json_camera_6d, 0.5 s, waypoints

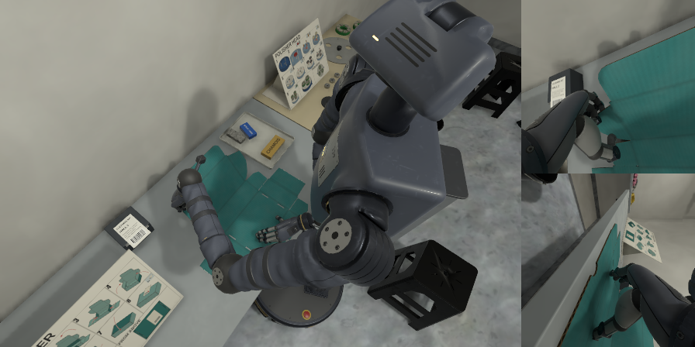R 36 221 1120, -67 -7 74, -61 61 -50, 96, tips 10 -12 122, 21 108 123, 4 106 125, -13 107 122, -28 104 102. L -247 118 1043, 30 59 75, 92 4 -40, 26, tips 16 -16 107, 17 -71 107, 6 -43 74, -10 -40 66, -21 -39 60. Base. Camera 1077, 6 -52 -85
{"right": {"position": [0.036, 0.221, 1.120], "rotation": [0.418, 0.788, 0.452, -0.611, 0.612, -0.502], "gripper": 0.096, "thumb": [0.010, -0.012, 0.122], "index": [0.021, 0.108, 0.123], "middle": [0.004, 0.106, 0.125], "ring": [-0.013, 0.107, 0.122], "little": [-0.028, 0.104, 0.102]}, "left": {"position": [-0.247, 0.118, 1.043], "rotation": [0.264, -0.810, 0.524, 0.916, 0.040, -0.400], "gripper": 0.026, "thumb": [0.016, -0.016, 0.107], "index": [0.017, -0.071, 0.107], "middle": [0.006, -0.043, 0.074], "ring": [-0.010, -0.040, 0.066], "little": [-0.021, -0.039, 0.060]}, "base": [0.000, 0.000, 0.000]}

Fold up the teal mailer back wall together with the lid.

{"right": {"position": [0.034, 0.224, 1.130], "rotation": [0.442, 0.772, 0.458, -0.606, 0.633, -0.482], "gripper": 0.096, "thumb": [0.019, -0.008, 0.123], "index": [0.036, 0.112, 0.120], "middle": [0.004, 0.105, 0.126], "ring": [-0.013, 0.107, 0.122], "little": [-0.028, 0.104, 0.102]}, "left": {"position": [-0.240, 0.114, 1.031], "rotation": [0.272, -0.811, 0.519, 0.908, 0.038, -0.417], "gripper": 0.027, "thumb": [0.016, -0.016, 0.107], "index": [0.016, -0.074, 0.106], "middle": [0.006, -0.044, 0.074], "ring": [-0.010, -0.041, 0.065], "little": [-0.021, -0.039, 0.060]}, "base": [0.000, 0.000, 0.001]}
